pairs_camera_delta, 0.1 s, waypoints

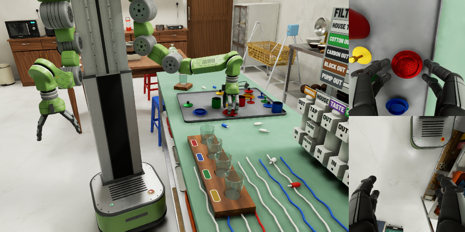R -471 64 1038, 4 91 42, 92 -20 34, 126, tips 18 -74 147, 18 74 147, -18 74 147, -18 -74 147. L 295 -40 1343, 4 91 42, 6 42 -91, 71, tips 19 43 146, 18 -44 146, -18 -44 146, -18 44 147. Base. Camera 579, -4 -91 -42

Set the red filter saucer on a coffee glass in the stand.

R: position x=+0 y=+0 z=+0 rotation rx=-0.1 ry=+0.1 rz=-0.1 | L: position x=+0 y=+13 z=+6 rotation rx=+0.3 ry=+0.4 rz=+0.5 grip=+1 thumb thumb_x=+0 thumb_y=+1 thumb_z=+0 index index_x=+0 index_y=+0 index_z=+0 middle middle_x=+0 middle_y=+0 middle_z=+0 ring ring_x=+0 ring_y=+0 ring_z=-1 | base forward=-1 left=+0 turn_left=+0.0
